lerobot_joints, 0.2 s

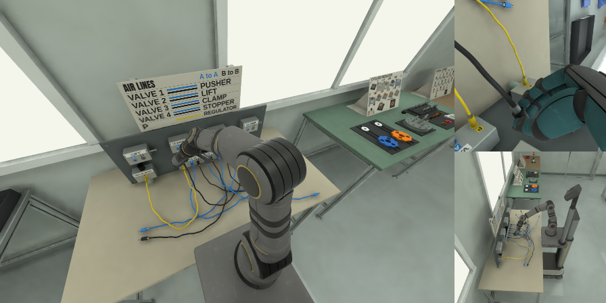R joints 2 7 12 115 44 33 -134, 492 138 245, 60 -12 -79, -11 97 -23, 9, tips 12 28 104, 20 50 105, 6 49 105. Torso joints 585. Base. Camera 13 127 759, 64 -28 -72, -40 -92 0
{"j1.pos": 1.6, "j2.pos": 7.0, "j3.pos": 12.2, "j4.pos": 115.4, "j5.pos": 44.0, "j6.pos": 33.3, "j7.pos": -134.3, "grip.pos": 11, "thumb_x.pos": 11.9, "thumb_y.pos": 28.0, "thumb_z.pos": 104.4, "index_x.pos": 19.7, "index_y.pos": 50.2, "index_z.pos": 105.1, "middle_x.pos": 5.5, "middle_y.pos": 49.4, "middle_z.pos": 105.2, "t1.pos": 585.3, "forward.pos": 0.0, "left.pos": 0.0, "turn_left.pos": 0.0}

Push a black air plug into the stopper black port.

{"j1.pos": 0.3, "j2.pos": 11.6, "j3.pos": 9.3, "j4.pos": 109.0, "j5.pos": 37.6, "j6.pos": 30.0, "j7.pos": -122.5, "grip.pos": 0, "thumb_x.pos": 12.9, "thumb_y.pos": 46.0, "thumb_z.pos": 97.4, "index_x.pos": 18.7, "index_y.pos": 42.2, "index_z.pos": 102.1, "middle_x.pos": 4.5, "middle_y.pos": 40.4, "middle_z.pos": 101.2, "t1.pos": 585.3, "forward.pos": 0.0, "left.pos": 0.3, "turn_left.pos": 0.0}
